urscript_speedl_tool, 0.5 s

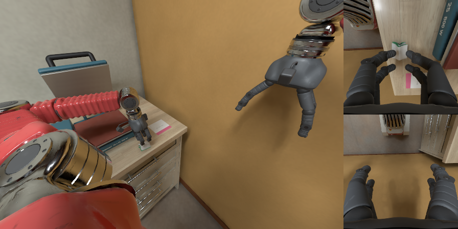R 268 194 271, 0 100 0, -67 0 74, 126, tips 18 -74 147, 18 74 147, -18 74 147, -18 -74 147. L -145 454 429, 8 100 6, -61 0 79, 20, tips 19 18 146, 18 -18 147, -18 -19 146, -18 19 146. Camera 1420, 0 58 82, 100 0 0

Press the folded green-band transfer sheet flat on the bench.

speedl(in_tool([0.000, 0.000, 0.000, 0.00, 0.00, 0.00]), a=5) # right
rq_move(0) # right
set_thumb([0.000, 0.000, 0.000]) # right
set_index([0.000, 0.000, 0.000]) # right
set_middle([0.000, 0.000, 0.000]) # right
set_ring([0.000, 0.000, 0.000]) # right
speedl(in_tool([0.001, -0.004, 0.007, -0.01, -0.32, -0.05]), a=5) # left
rq_move(249) # left
set_thumb([0.000, -0.016, 0.000]) # left
set_index([0.000, 0.014, 0.000]) # left
set_middle([0.000, 0.012, 0.000]) # left
set_ring([0.000, -0.012, 0.000]) # left
